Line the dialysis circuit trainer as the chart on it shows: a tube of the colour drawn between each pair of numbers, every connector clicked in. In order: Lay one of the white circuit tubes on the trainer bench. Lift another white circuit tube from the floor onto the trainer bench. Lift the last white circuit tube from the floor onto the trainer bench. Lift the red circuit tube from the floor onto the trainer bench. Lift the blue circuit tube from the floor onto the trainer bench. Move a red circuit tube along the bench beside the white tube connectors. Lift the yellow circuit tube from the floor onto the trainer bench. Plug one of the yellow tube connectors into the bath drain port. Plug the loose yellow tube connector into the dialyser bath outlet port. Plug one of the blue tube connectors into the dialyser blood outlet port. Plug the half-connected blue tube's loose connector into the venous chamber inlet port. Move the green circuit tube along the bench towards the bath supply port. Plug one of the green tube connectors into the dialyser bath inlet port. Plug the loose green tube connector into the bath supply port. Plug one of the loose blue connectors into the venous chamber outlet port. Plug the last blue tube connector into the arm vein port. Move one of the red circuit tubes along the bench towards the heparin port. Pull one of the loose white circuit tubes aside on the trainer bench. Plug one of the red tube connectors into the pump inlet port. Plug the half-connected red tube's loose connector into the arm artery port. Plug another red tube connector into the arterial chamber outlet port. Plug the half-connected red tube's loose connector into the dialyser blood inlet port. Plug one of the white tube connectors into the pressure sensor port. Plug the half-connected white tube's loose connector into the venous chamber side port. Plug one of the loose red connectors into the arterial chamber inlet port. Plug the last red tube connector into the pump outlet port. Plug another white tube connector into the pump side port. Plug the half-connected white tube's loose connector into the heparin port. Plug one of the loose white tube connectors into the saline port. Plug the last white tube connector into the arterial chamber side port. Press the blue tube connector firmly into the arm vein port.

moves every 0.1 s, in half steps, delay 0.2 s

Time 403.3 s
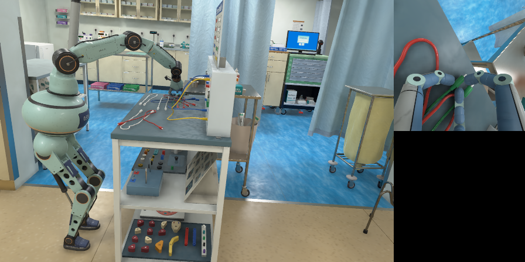C519 R472615774502582557587470539021t500482632i516509632m484509633e407523695

Rt500505500i496498500m501496501
R499512494m503497500
Ri496498500m504497500
R496512495t500504500i496498500m504496500
R496510495t500504500i496498500m503495500
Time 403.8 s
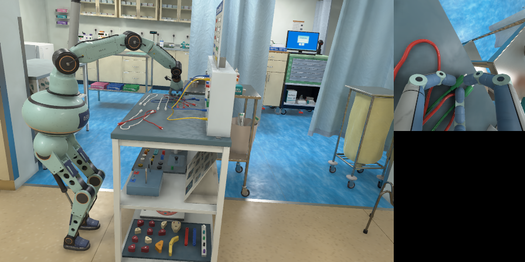C519 R472615773502582557587470539014t500486632i513507633m487510633e407523695

R496510495t500499500i496498500m498497500
R496510495i496498500
R498510496i496497500
R498508496i496497500
R497502498i498499500
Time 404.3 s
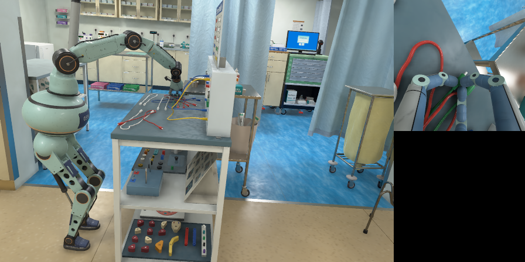C519 R471615772502582557587471539009t500488632i508505633m490511632e407522694

R500494497t500503498i495498496m502493497
R500482497t500504498i496498496
R499472494t500504498i496498496m504494497
R501462491t500503502i498499502m502498502
R502462487t500503502
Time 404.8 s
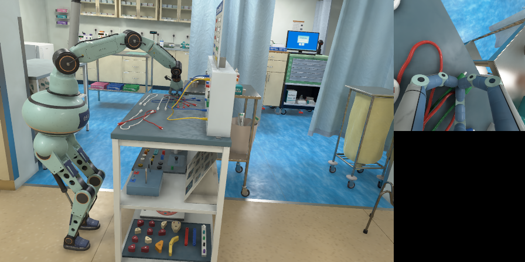C519 R471613772501582557587471539002t500489631i504502631m491506630e406519693

R503468485i497499502m502499502
R502478487t500505500i499499500m504498500
R502488494t500505499m505497499
Rt500503498i497498497m503498498
Rt500504497i496497496m505498497
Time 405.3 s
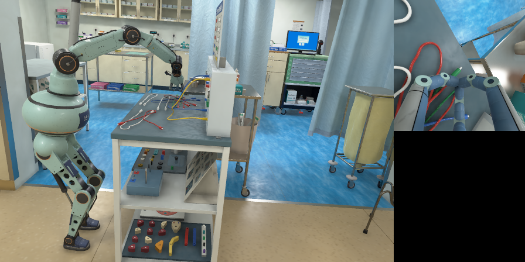C519 R472605769501582557587471539000t500491634i504503635m491505634e405514691

hold
Rm504498497
Rt500500498i500499497m501500498
Rt500493499i507503498m495503499
Rt500489499i511506499m492505499
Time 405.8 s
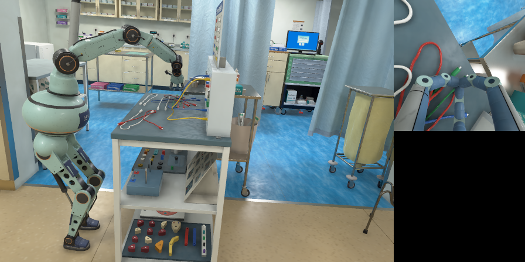C519 R472604769501582557587471539000t500492634i505504634m492504633e405514691

Rt500491500i510505500
hold
hold
hold
hold
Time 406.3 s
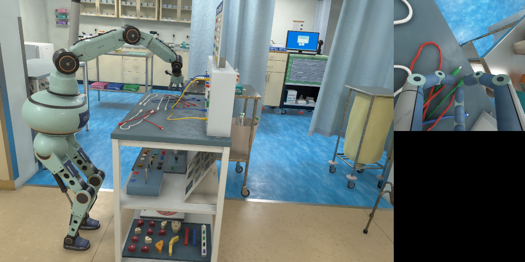C519 R472605769501582557587471539020t500482633i516509633m485509632e405514691

hold
R500498500
R500490500
R500484500
R500482500
R500484500
R500490500
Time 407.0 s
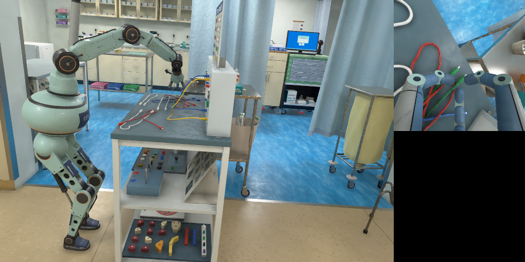C519 R472602769501582557587471539021t500482633i516509633m484509632e405513690

hold
hold
R501488491
R501476478
R499472453494502501500
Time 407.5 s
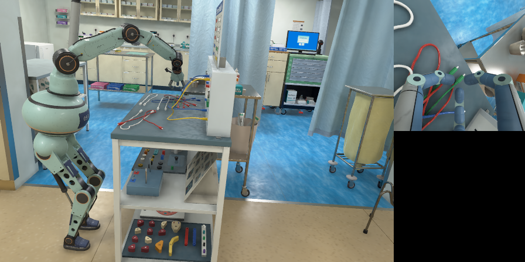C519 R472600768501582557587471539021t500482633i516509633m484509632e405511690

R498476430489504502500
R498484406480508503500
R500492390472510505500
R499498387467512506500
R499504384464514506500
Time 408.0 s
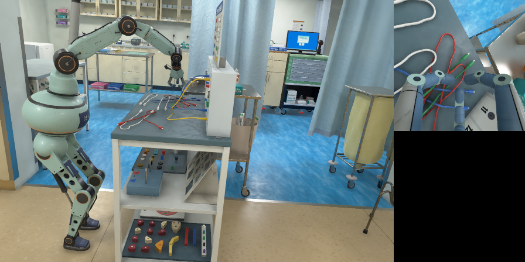C519 R472594747502589546590478538021t500482633i516509633m484509632e402500681

R499510387461516507500
R501514388461514507500
R502520391462514505500
R499526394467512506500
R499530411474510506500
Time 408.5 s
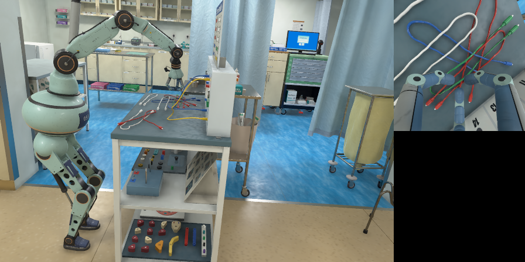C519 R472597716502599515595494530021t500482633i516509633m484509632e400495675

R500534431480508503500
R500534456
R500530476
R500518490497500500500
hold
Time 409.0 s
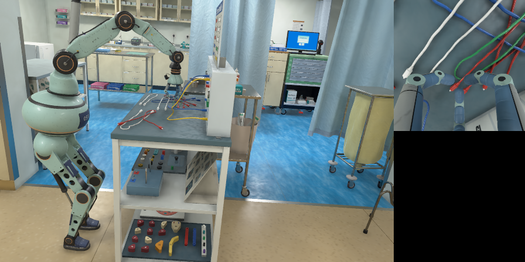C519 R472605699500600501597500525021t500482633i516509633m484509632e402497672

hold
hold
R498504506500502500500
R496510512500504500500
R493520517500508500500
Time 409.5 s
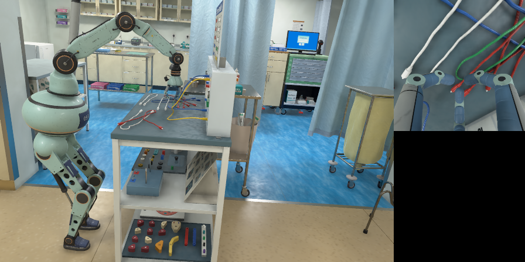C519 R472607699500600500597500525021t500482633i516509633m484509632e403498672

R491530516500510500500
R495534511500512500500
R497532508500512500500
R499528504501510498500
R499524502501508498500
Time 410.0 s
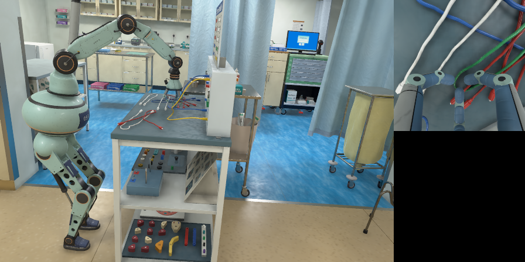C519 R470614702499600500599501516021t500482633i516509633m484509632e405501675

R498518499
R500512500500502500500
hold
hold
hold
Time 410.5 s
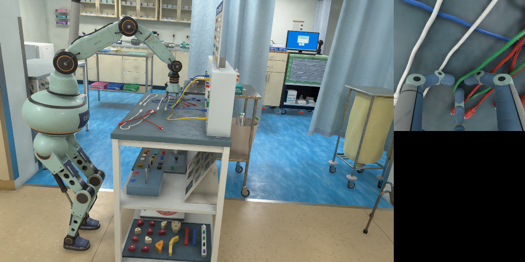C519 R470618703500600500599500512020t500482632i516509632m484509632e406503676

R500506500t500505500i496498500m504498500
R500508500
Ri496498500
Rt500503501i496498501m504498501
R500508500t500503501i496498501
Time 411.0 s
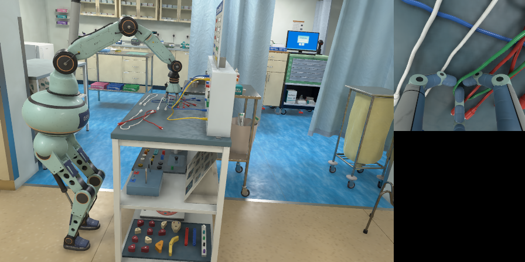C519 R470618703500600500599500512013t500486632i512507632m487508632e406503676

Rt500503501m504498501
Rt500504500i496498500m504497500
Rt500499500i495497500m504497500
Rt500499500m500499500
R500508500t500501499i498499499m502499499
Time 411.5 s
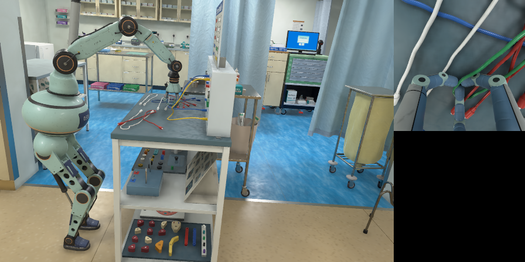C519 R470618703500600500599500512007t500488633i509506633m490506633e406503675

R500502500t500505498i496498497m505497497
R500494500t500507497i494496495m508496495
R500484500t500507496i493495494m509495494
R500478500i493495494
hold
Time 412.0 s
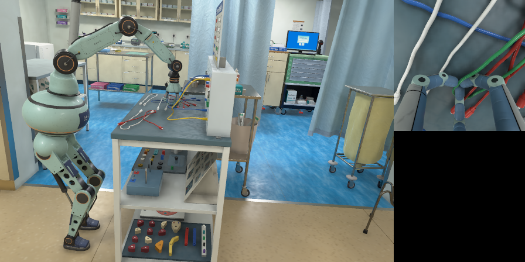C519 R470617703500600500599500512004t500489632i507505632m491506632e406503675

R500496500t500506497
hold
hold
R498492499
R500482497
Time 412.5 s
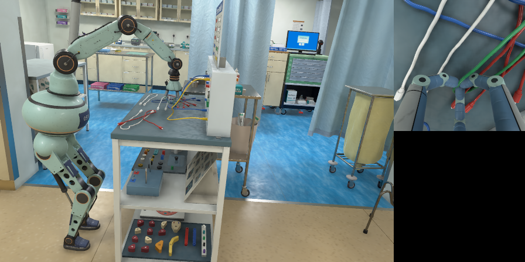C519 R470615703500600500599500512003t500490632i507505631m492506632e405501675

R499470492
R499460487501500498500
R499450480501500496500
R499440474502500494500
R497428473502500494500
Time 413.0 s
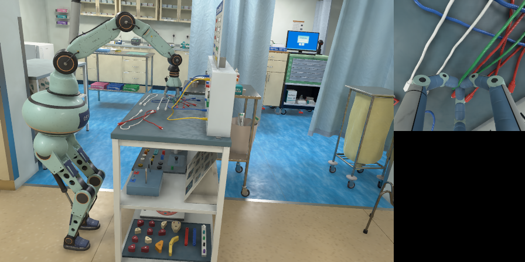C519 R470606700502600500599498512003t500490632i507505631m492506632e401495672

R493424478502500494500
R490418486503500492500
R489416492501500491500
R488418496501500491500
R488418499503500492500
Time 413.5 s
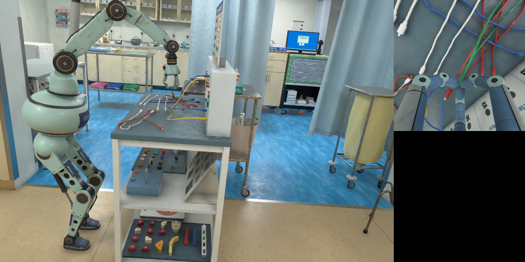C519 R469587695508600503599491512003t500490632i507505631m492506632e393485667

R488418504502500494500
R487416505502500494500
R487418505503500492500i493495495
R485418504503500492500
R485416507503500492500
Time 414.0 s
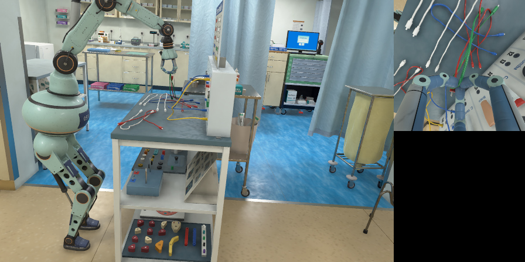C519 R466565696516599505598484511003t500490632i507505631m493506632e380474663

R484420508503500492500
R486418510503500495500
R486420510502500497500
R487418508
R486420510
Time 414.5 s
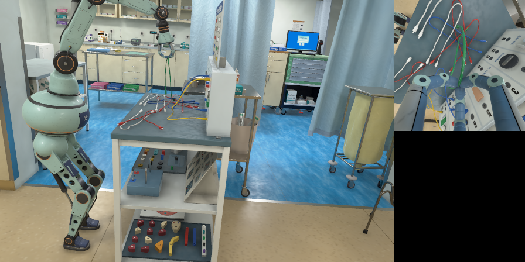C519 R462540698523597508597476511003t500490632i507505632m493506632e368467660

R487426508
R488430506
R491442506502500501500
R493454507
R495466504
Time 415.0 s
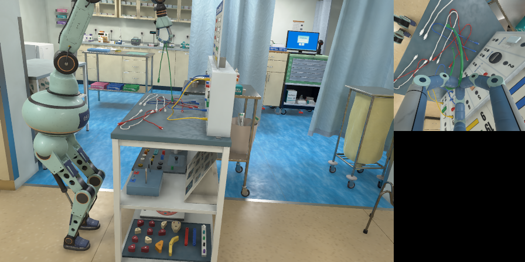C519 R458522700523597508597476511003t500490632i507505632m493506632e365465659

R496478502
R499490502
hold
R500500500
hold
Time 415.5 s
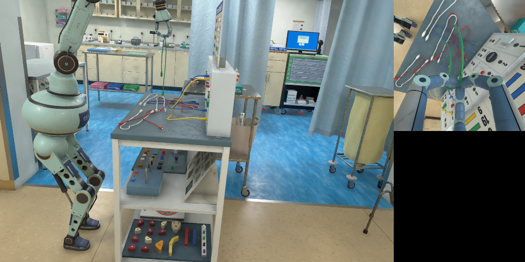C519 R457515701523597509597476511003t500490632i507505632m493506632e364465659

hold
hold
hold
hold
R500500493498496499500
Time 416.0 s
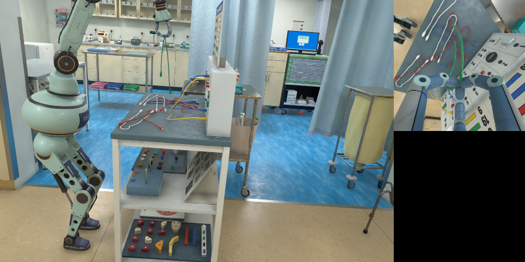C519 R457515701523597509597476511003t500490632i507505632m493506632e364465659

R499498484497490498500m506495495
R496498475497486498500
R494498467494480498500
R496496458491474499500
R493496451490470497500
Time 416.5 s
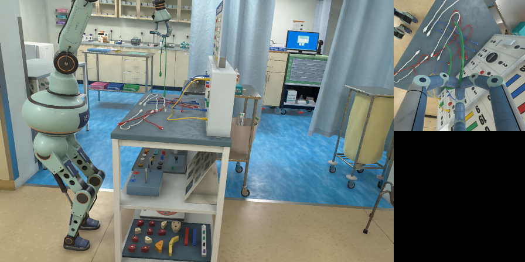C519 R457515696523597508595475522003t500490632i507505632m493506632e362464657

R493496441488466496500
R490494434486460495500
R490494427485456497500
R490494427484456498500
R492496428484458498500
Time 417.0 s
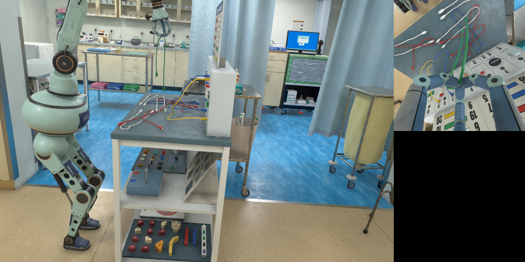C519 R455514679524597506580476555003t500490632i507505632m493506632e356462653

R493496427482456497500
R492496425482456497500
R493496424484456498500
R496496423484458498500
R498500423483458500500
